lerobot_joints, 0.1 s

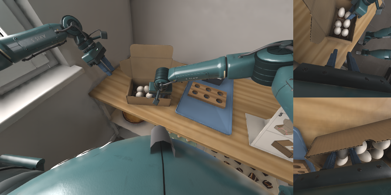R joints 93 12 -117 88 -109 59 -96, 521 -20 886, 35 1 -94, -2 100 0, 40. L joints 89 53 -85 84 -68 78 -59, 523 231 1038, 2 -47 -88, -100 -4 0, 30. Torso joints 433. Base. Head 6 50. Camera 106 8 1357, 64 7 -77, 10 -99 0
{"right_j1.pos": 92.8, "right_j2.pos": 11.8, "right_j3.pos": -117.4, "right_j4.pos": 87.9, "right_j5.pos": -108.6, "right_j6.pos": 59.4, "right_j7.pos": -95.6, "right_grip.pos": 36, "left_j1.pos": 88.6, "left_j2.pos": 53.1, "left_j3.pos": -85.4, "left_j4.pos": 84.2, "left_j5.pos": -67.8, "left_j6.pos": 78.1, "left_j7.pos": -58.7, "left_grip.pos": 27, "t1.pos": 433.3, "forward.pos": 0.0, "left.pos": 0.0, "turn_left.pos": 0.0, "pan.pos": 5.9, "tilt.pos": 50.1}

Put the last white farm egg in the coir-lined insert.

{"right_j1.pos": 92.8, "right_j2.pos": 11.8, "right_j3.pos": -117.5, "right_j4.pos": 87.8, "right_j5.pos": -108.6, "right_j6.pos": 59.4, "right_j7.pos": -95.7, "right_grip.pos": 45, "left_j1.pos": 88.6, "left_j2.pos": 53.0, "left_j3.pos": -85.4, "left_j4.pos": 84.1, "left_j5.pos": -67.8, "left_j6.pos": 78.1, "left_j7.pos": -58.7, "left_grip.pos": 27, "t1.pos": 433.2, "forward.pos": -0.3, "left.pos": -0.1, "turn_left.pos": 0.0, "pan.pos": 6.0, "tilt.pos": 50.1}
